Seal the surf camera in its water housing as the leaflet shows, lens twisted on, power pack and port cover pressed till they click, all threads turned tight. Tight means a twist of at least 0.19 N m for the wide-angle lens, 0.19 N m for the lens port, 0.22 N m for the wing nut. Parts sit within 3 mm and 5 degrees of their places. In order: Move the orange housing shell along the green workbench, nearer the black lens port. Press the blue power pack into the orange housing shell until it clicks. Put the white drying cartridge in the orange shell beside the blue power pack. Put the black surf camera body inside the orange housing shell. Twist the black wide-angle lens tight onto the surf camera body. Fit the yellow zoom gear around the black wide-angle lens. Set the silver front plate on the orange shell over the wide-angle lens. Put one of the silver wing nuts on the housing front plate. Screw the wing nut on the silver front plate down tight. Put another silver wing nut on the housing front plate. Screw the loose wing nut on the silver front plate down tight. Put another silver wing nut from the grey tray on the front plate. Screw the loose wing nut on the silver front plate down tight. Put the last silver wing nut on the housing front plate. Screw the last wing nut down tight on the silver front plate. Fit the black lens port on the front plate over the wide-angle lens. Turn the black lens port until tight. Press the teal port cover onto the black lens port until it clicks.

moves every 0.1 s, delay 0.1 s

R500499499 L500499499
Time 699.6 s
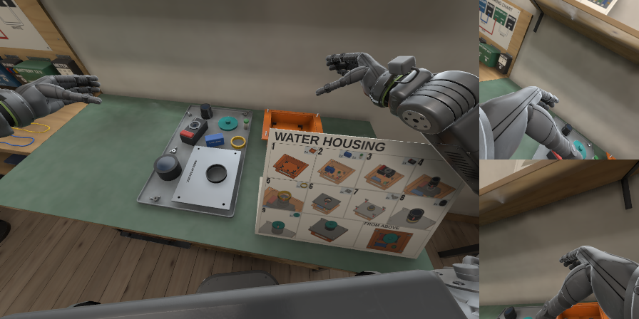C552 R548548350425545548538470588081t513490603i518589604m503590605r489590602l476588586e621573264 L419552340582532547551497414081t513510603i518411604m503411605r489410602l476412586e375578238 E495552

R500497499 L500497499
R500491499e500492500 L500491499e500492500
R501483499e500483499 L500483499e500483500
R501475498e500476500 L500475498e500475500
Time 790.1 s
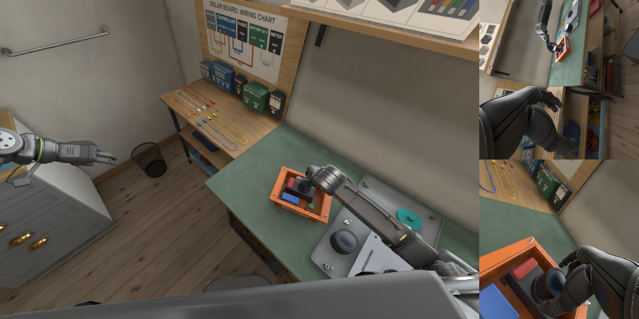C552 R567651340498600501526500596044t513501604i513578606m505537562r491533556l482533550e604604254 L389610333493591542402500483056t513495605i520426606m505426606r492466555l482467550e371563240 E495552

R518469488503504498500t500496500i500504499
R536471475507509496500i500504500
R551481464510513493500
R559490458512515492500
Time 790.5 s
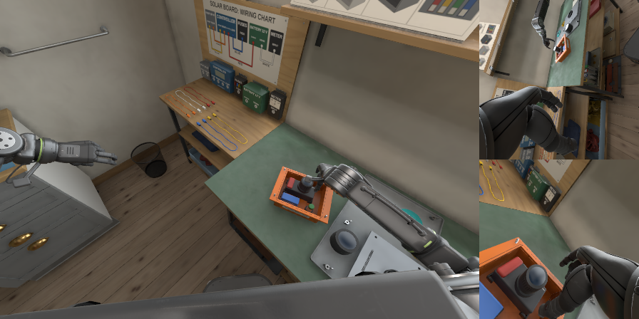C552 R575641335502600506533494594049t513497604i513582605m505537562r491533556l482533550e610598250 L389610333493591542402501483056t513495605i520426606m505426606r492466555l482467550e371563239 E495552

R562497457513516491500
R562500457513516491500
R563501457512516491500
R563501457512516491500e490489440
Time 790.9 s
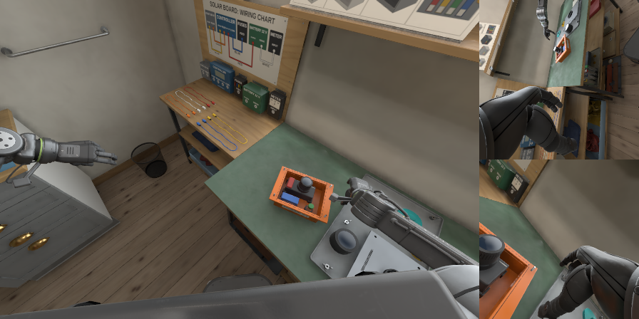C552 R597640321514597521549475584050t513497604i513582606m505537562r491533556l482533550e618586231 L389610333493591542402500483056t513495605i520426606m505426606r492466555l482467550e371564240 E495552

R564501457504517492500e487492449
R565500458494518494500e483500459
R566500459485519497500e481509469
R566500460481519499500e480517479
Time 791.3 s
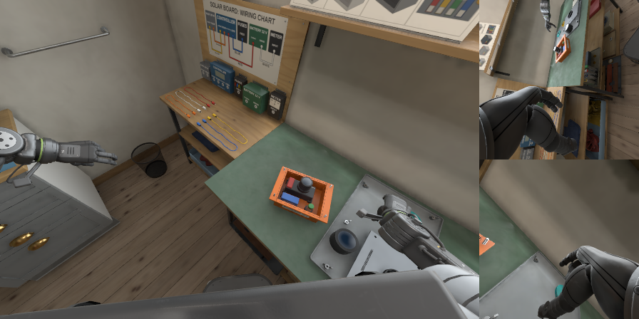C552 R620640306525595518562470572050t513497604i513582606m505537562r491533556l482533550e614583212 L389610333493591542402500483056t513495605i520426606m505426606r492466555l482467550e371564241 E495552

R565501460479519500500e485516491
R565501460478519501500e498505502
R563505461477519501500e510495513
R560511464476520501500e517491522
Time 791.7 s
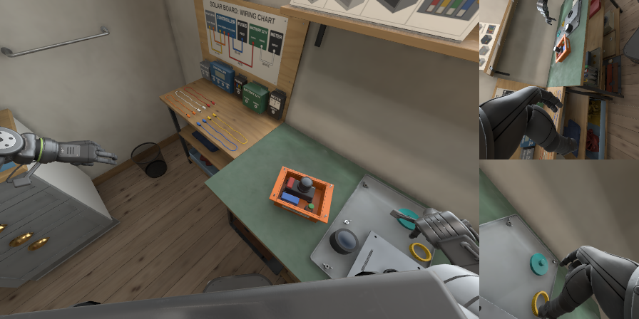C552 R644640291525596487578488561050t513497604i513582606m505537562r491533556l482533550e609587207 L389610333493591542402500483056t513495605i520426606m505426606r492466555l482467550e371564240 E495552

R549521471481516500500e514495523
R535531479488510500500
R520540486
R510544492
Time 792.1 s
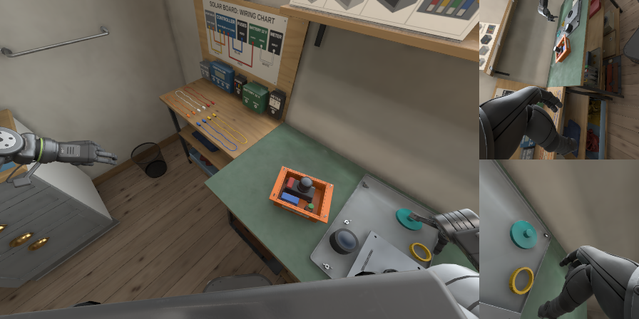C552 R660649281520591464588500548050t513497604i513582606m505537562r491533556l482533550e614585214 L389610333493591542402500483056t513495605i520426606m505426606r492466555l482467550e371564240 E495552

R503542496
R501534498
R500522499
R500511499
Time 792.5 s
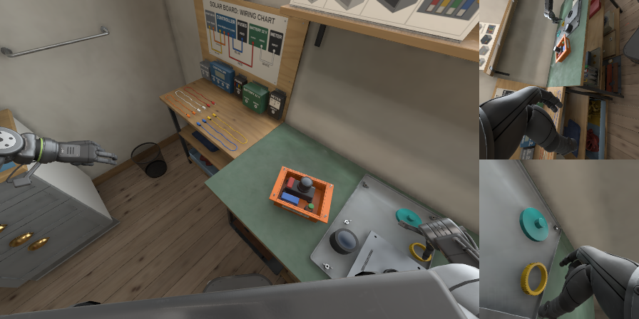C552 R661663280520591463588501548050t513497604i513582606m505537562r491533556l482533550e612591218 L389610333493591542402500483056t513495605i520426606m505426606r492466555l482467550e371564240 E495552

hold
hold
hold
hold
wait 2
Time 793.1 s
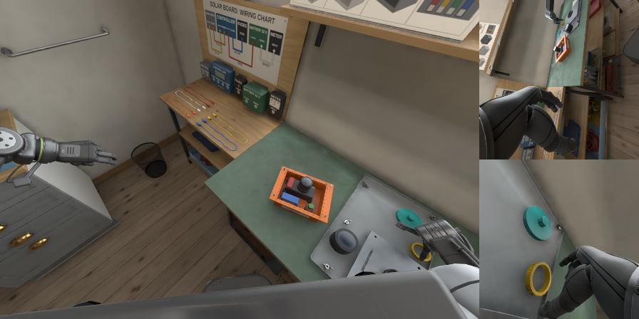C552 R661665280520591463588500548050t513497604i513582606m505537562r491533556l482533550e611593219 L389610333493591542402500483056t513495605i520426606m505426606r492466555l482467550e371564240 E495552

hold
R500509501e501502506
R501518503500499499500t500503501i500498500
R501522504t500505501i500497501l500500499
R501519503t500510501i500492501m500500499r500501498l500500498
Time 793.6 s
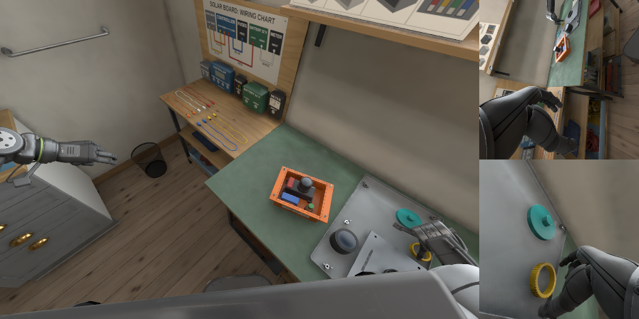C552 R662669281521591463588500548048t513498605i513581606m505537562r491533556l482533550e611593221 L389610333493591542402500483056t513495605i520426606m505426606r492466555l482467550e371564240 E495552

R500512501500500500500t500499500i500499500m500500501r500501500l500499500
R500505499t500503500i500497500m500500499l500499500
Rt500496499i500504499m500500501r500500501l500500501
Rt500501500i500501500
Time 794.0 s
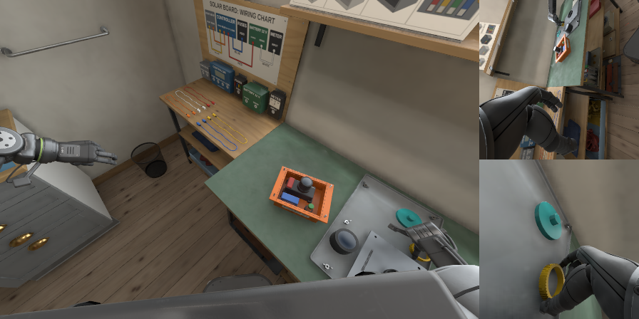C552 R662673281521590463588500548042t513502605i513577606m505537562r492534555l482532550e610596223 L389610333493591542402500483056t513495605i520426606m505426606r492466555l482467550e371564240 E495552

Rt500506500i500495500m500500499r500500499l500501499
Rt500504500i500497500m499500500r500499500l501500500
Ri500498499m499500500
Rt500502499i500499499m500500501r500500501l500500501
Ri500498500
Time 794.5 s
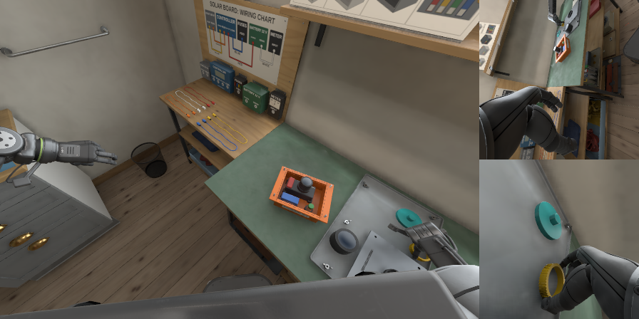C552 R662673281521590463588500548038t513506605i513575606m505536562r492534555l482533550e610596223 L389610333493591542402500483056t513495605i520426606m505426606r492466555l482467550e371564240 E495552

Rt500503500i500495500
Rt500502500i500496500
Rt500508500i500491500m500500498r500500498l501500498
Rt501515499i501487499m500500497
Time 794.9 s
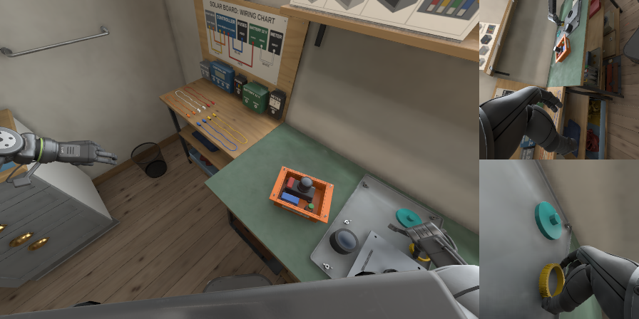C552 R662673281521590463588500548036t513506604i513573605m505537563r492534556l482533550e610596223 L389610333493591542402500483056t513495605i520426606m505426606r492466555l482467550e371564240 E495552

Rt501516499i501485499r500500497
Rt501517499i501484499m500500497l501500498
Rm500500497r500500498
Rr500500498l500500498
Rt501516498m500500497r500500498l500500498
hold
Ri501483499m500500497r500500498l500500498
R500497499
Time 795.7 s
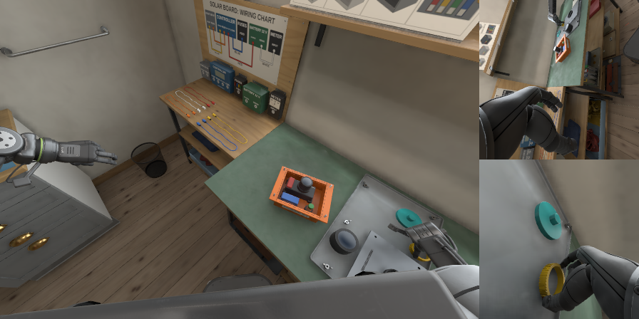C552 R662673281521590463588500548034t513508605i513572605m505537556r492534551l482533546e610596223 L389610333493591542402500483056t513495605i520426606m505426606r492466555l482467550e371564240 E495552

R500493499
R500483499t500516498m500501498r500501498l500501498
R500472499
R500459499
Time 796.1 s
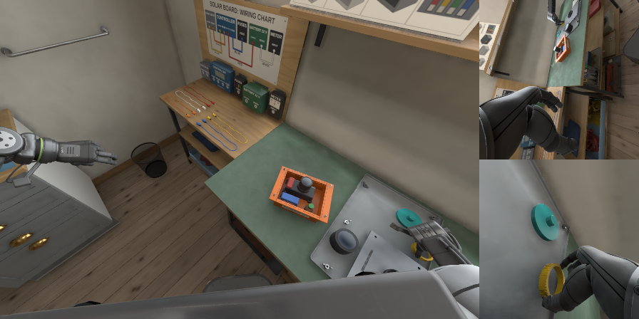C552 R662669281521591463588500548034t513508604i512572605m505537553r492534549l482534544e610595222 L389610333493591542402500483056t513495605i520426606m505426606r492466555l482467550e371564240 E495552

R500450499e511475486
R500445499r500501499l500501500e511474486
R500446499e509477488
R500453499
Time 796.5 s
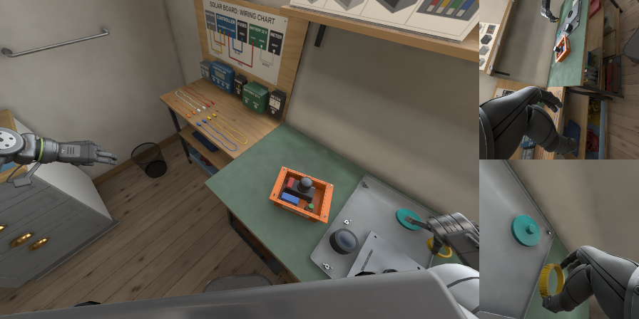C552 R661651281521591463587499548034t512508604i512572605m505538553r492535548l482535543e614587217 L389610333493591542402500483056t513495605i520426606m505426606r492466555l482467550e371564240 E495552

R500462499
R500477499
hold
hold
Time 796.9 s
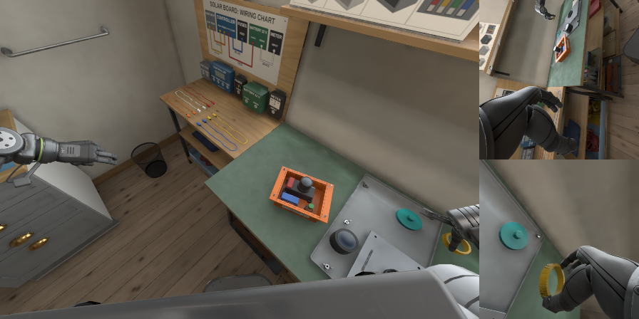C552 R661639281521591463587500549034t512508604i512572605m505538553r492535547l482535543e615582214 L389610333493591542402500483056t513495605i520426606m505426606r492466555l482467550e371564240 E495552

hold
hold
B503505497
B509513491
B515521485
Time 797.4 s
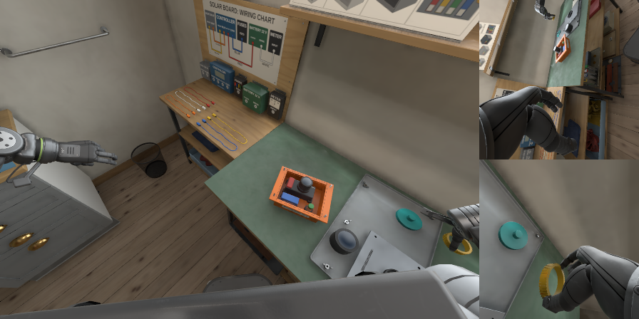C552 R661639281521591463588500548034t512508604i512572605m505538553r492535547l482535543e614582214 L389610333493590542402500483056t513495605i520426606m505426606r492466555l482467550e370564241 E495552

R496497502 B521529479
B526537474
B531543469
B534548465
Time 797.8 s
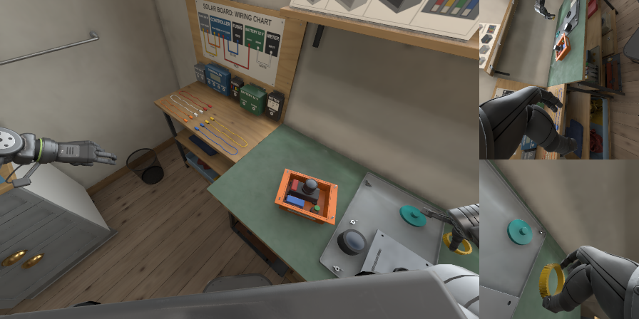C552 R661639281521591463588500548034t512508604i512572605m505538553r492535547l482535543e614582214 L389610333493590542402500483056t513495605i520426606m505426606r492466555l482467550e370564241 E495552

B537551463
B538553462
B539553461
B539553461
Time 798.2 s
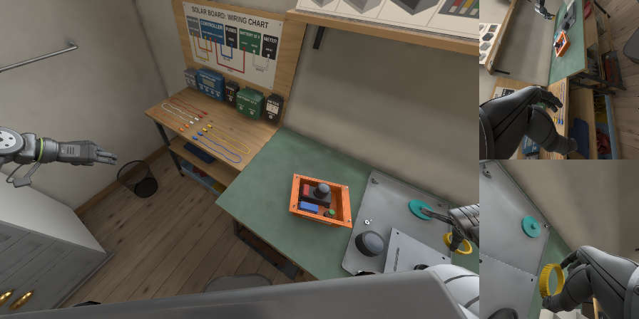C552 R662639281521591463588500548034t512508604i512572605m505538553r492535547l482535543e615582214 L389610333493591542402500483056t513495605i520426606m505426606r492466555l482467550e371564241 E495552

B537551464
B533546467
B529541470
B525535474
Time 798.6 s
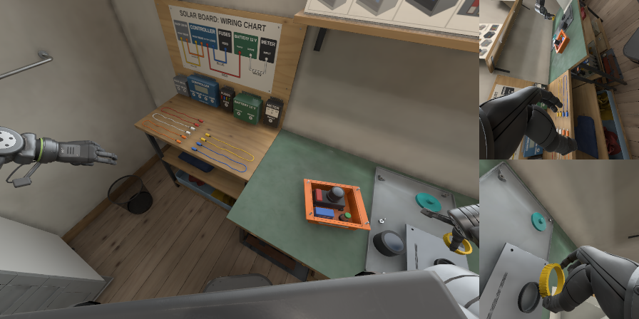C552 R662638281521590463588500548034t512508604i512572605m505538553r492535547l482535543e616582213 L390610333493591542402501483056t513495605i520426606m505426606r492466555l482467550e372564240 E495552

B520528480
B514520486
B508511492
hold
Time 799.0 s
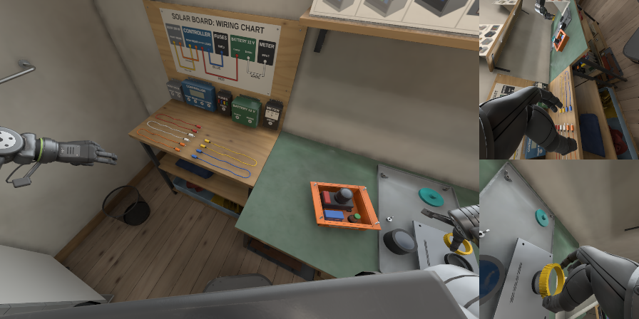C552 R662638281521590463588500548034t512508604i512572605m505538553r492535547l482535543e616582213 L390610333493591542402501483056t513495605i520426606m505426606r492466555l482467550e372563239 E495552

hold
hold
hold
hold
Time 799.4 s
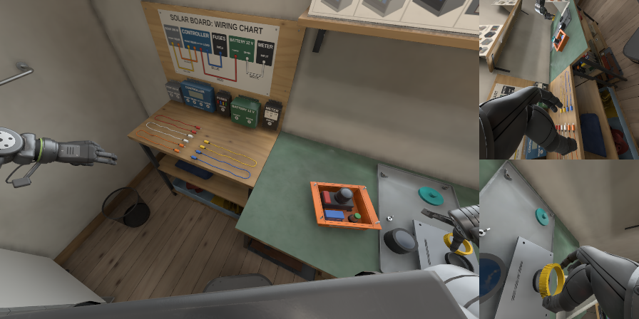C552 R661639281521591463588500548034t512508604i512572605m505538553r492535547l482535543e615582214 L389610333493591542402500483056t513495605i520426606m505426606r492466555l482467550e370563240 E495552

hold
hold
hold
hold
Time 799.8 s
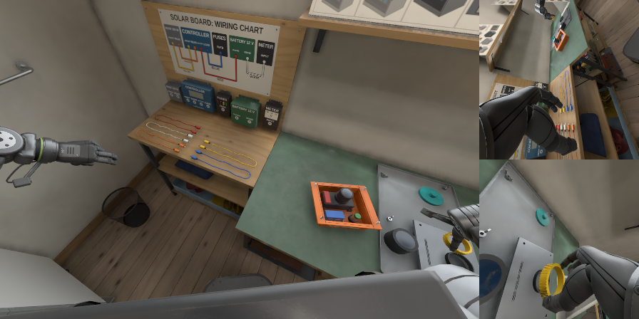C552 R662639281521590463588500548034t512508604i512572605m505538553r492535547l482535543e616582214 L389610333493591542402500483056t513495605i520426606m505426606r492466555l482467550e371564240 E495552

R499500500500499500500
R495499503500498500500
R486499509501495500500
R477499517501490501500
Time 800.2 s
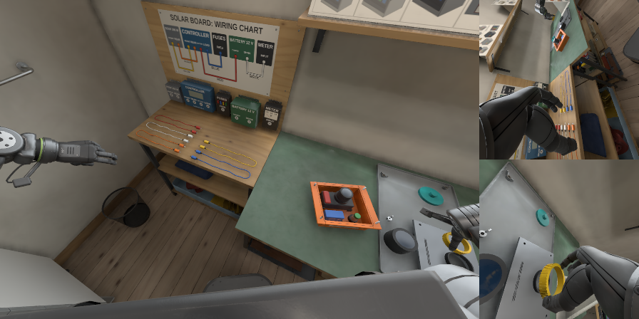C552 R661639282521590463587500549034t512508604i512572605m505538553r492535547l482535543e615582214 L389610333493591542402500483056t513495605i520426606m505426606r492466555l482467550e371564240 E495552

R464500526501484501500
R453500535501480502500e505498510
R445500540502476502500e507497514
R442500543502474502500e509496519
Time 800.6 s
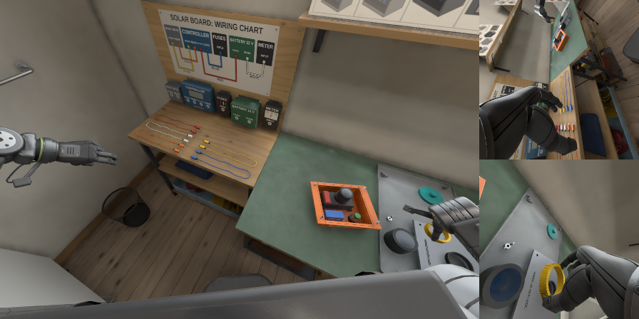C552 R650639291526591468577500563034t512508604i512572605m505538553r492535547l482535543e616582216 L389610333493591542402500483056t513495605i520426606m505426606r492466555l482467550e371564240 E495552

R441500544501474502500e510496526
R440499545501475501500e511496535
R440499545500475500500
R441500544500475499500
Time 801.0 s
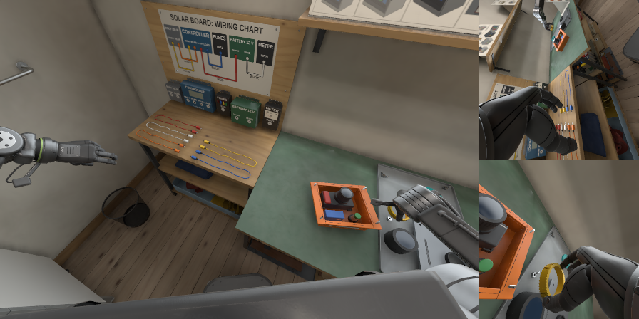C552 R629639307534592479553500584034t512508604i512572605m505538553r492535547l482535543e620581225 L389610333493591542402500483056t513495605i520426606m505426606r492466555l482467550e371564240 E495552

R445502541500475499500
R451505536500476499500
R464511526500483500500
R478515516
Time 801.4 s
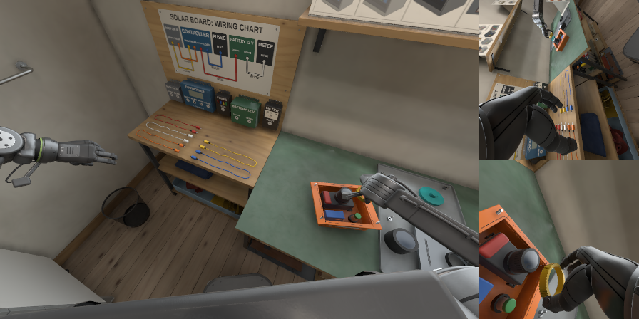C552 R609640323541590489525500597034t512508604i512572605m505538553r492535547l482535543e621582240 L389610333493591542402500483056t513495605i520426606m505426606r492466555l482467550e371563240 E495552

R490513507
hold
hold
hold
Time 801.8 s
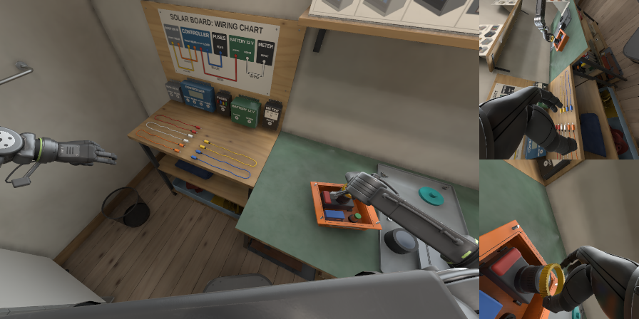C552 R603644327542590492518500598034t512508604i512572605m505538553r492535547l482535543e618587244 L389610333493591542402500483056t513495605i520426606m505426606r492466555l482467550e371563240 E495552

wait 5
R499500499
R498502500
R497504500
R497505500
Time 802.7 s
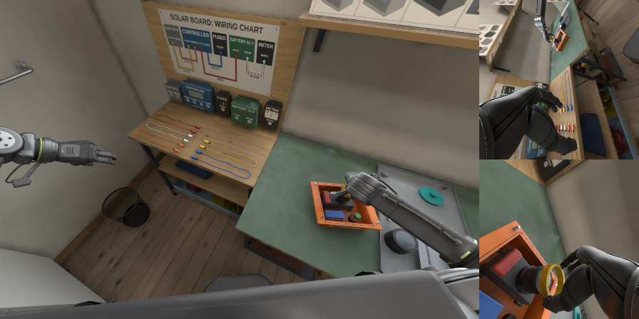C552 R602644327542591492518500598034t512508604i512572605m505538553r492535547l482535543e618588244 L389610333493591542402500483056t513495605i520426606m505426606r492466555l482467550e371563240 E495552

R498505500
R499506499
R500506499
R500506499
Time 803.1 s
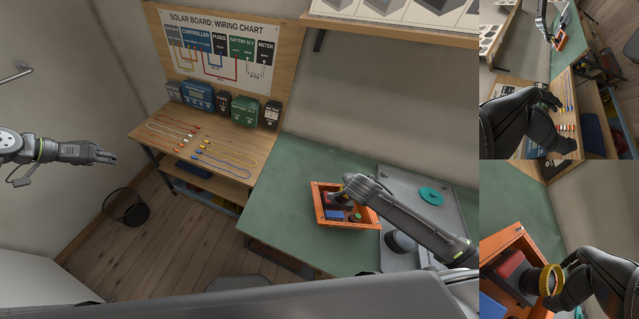C552 R601646328542591492518500598034t512508604i512572605m505538553r492535547l482535543e617590244 L389610333493591542402500483056t513495605i520426606m505426606r492466555l482467550e371563240 E495552

R500506499
R500506499
R501506499
R501506499
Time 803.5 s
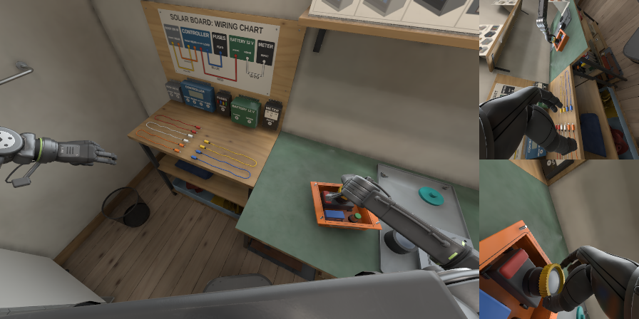C552 R601649328541591492518500598034t512508604i512572605m505538553r492535547l482535543e616591244 L389610333493591542402500483056t513495605i520426606m505426606r492466555l482467550e371563240 E495552

R501506499
R500506499
R500506499
R500506499
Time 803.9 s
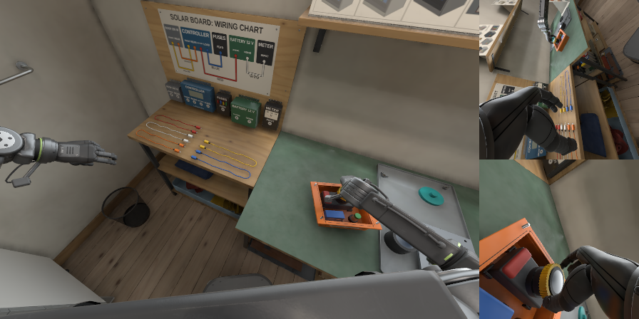C552 R602651328542591492518500598034t512508604i512572605m505538553r492535547l482535543e615593243 L389610333493591542402500483056t513495605i520426606m505426606r492466555l482467550e371563240 E495552

R500506499
R501506499
R501506499
R500506499
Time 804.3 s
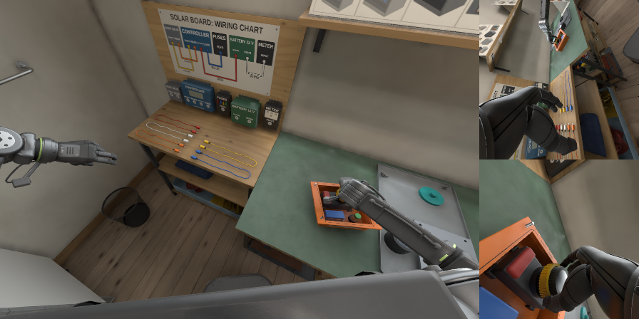C552 R602654328542591492518500598034t512508604i512572605m505538553r492535547l482535543e614594243 L389610333493591542402500483056t513495605i520426606m505426606r492466555l482467550e371563240 E495552

R500505499
R500503499
hold
hold
